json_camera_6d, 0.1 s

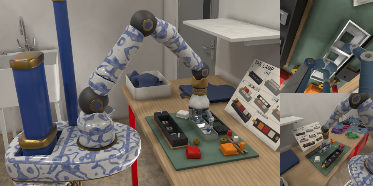R 258 140 1356, 3 93 36, 97 -11 21, 66, tips 0 17 119, 45 27 147, -45 27 147. Base. Camera 676, -3 -93 -36
{"arm": {"position": [0.258, 0.140, 1.356], "rotation": [-0.239, -0.340, 0.909, 0.970, -0.115, 0.213], "gripper": 0.066, "thumb": [0.000, 0.017, 0.119], "index": [0.045, 0.027, 0.147], "middle": [-0.045, 0.027, 0.147]}, "base": [0.000, 0.000, 0.000]}

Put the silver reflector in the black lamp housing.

{"arm": {"position": [0.258, 0.140, 1.356], "rotation": [-0.240, -0.340, 0.909, 0.970, -0.114, 0.213], "gripper": 0.057, "thumb": [0.000, 0.017, 0.117], "index": [0.037, 0.022, 0.147], "middle": [-0.037, 0.022, 0.147]}, "base": [0.000, 0.000, 0.000]}
